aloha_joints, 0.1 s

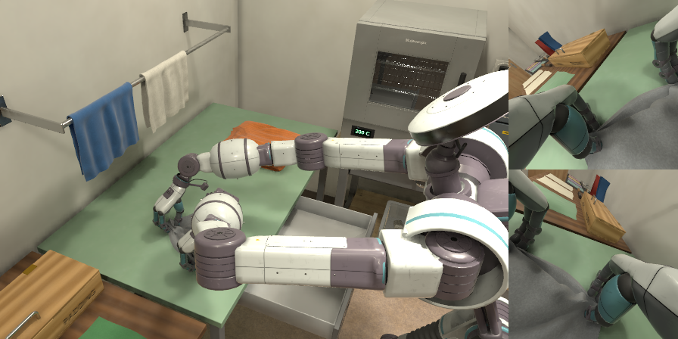R joints 96 14 -80 39 100 -52 -47, 958 -25 826, 0 -1 -100, 48 88 -1, 19, tips 21 33 154, 30 74 155, 6 70 155. L joints 110 23 -112 88 59 -89 132, 781 92 824, -2 -3 -100, -51 -86 3, 15, tips 21 -31 154, 30 -66 155, 6 -68 155. Torso joints 469. Base. Camera 171 952 1938, 34 -75 -57, -91 -42 1
[1.924, 0.399, -1.953, 1.538, 1.032, -1.553, 2.301, 0.13, 0.021, -0.031, 0.154, 0.030, -0.066, 0.155, 0.006, -0.068, 0.155, 1.679, 0.239, -1.391, 0.687, 1.751, -0.907, -0.820, 0.16, 0.021, 0.033, 0.154, 0.030, 0.074, 0.155, 0.006, 0.070, 0.155, 0.469, 0.000, 0.000, 0.000]

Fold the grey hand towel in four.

[1.922, 0.396, -1.957, 1.533, 1.029, -1.553, 2.300, 0.08, 0.021, -0.032, 0.154, 0.030, -0.061, 0.154, 0.006, -0.062, 0.154, 1.676, 0.234, -1.389, 0.676, 1.754, -0.906, -0.830, 0.01, 0.021, 0.035, 0.154, 0.030, 0.067, 0.154, 0.006, 0.064, 0.154, 0.468, 0.000, 0.000, 0.000]
